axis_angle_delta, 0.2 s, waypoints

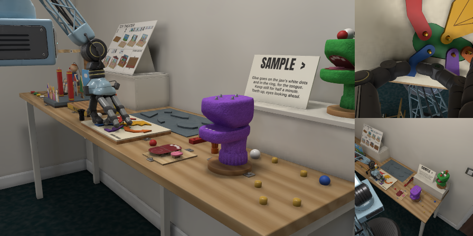R 314 483 18, 6 -11 -99, 51 -85 13, 8, tips 0 -18 158, 30 114 166, 0 13 161, -30 116 164. Camera 186 -746 313, 32 92 -22, 94 -33 -1

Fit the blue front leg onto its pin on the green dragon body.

position: 0.0 0.0 0.0; rotation: 0.84 -0.18 -0.52 0.1; gripper: 0.0; thumb: 0.0 0.1 -0.1; index: 0.0 0.4 -0.4; middle: 0.0 -0.2 -0.2; ring: 0.0 0.0 0.0
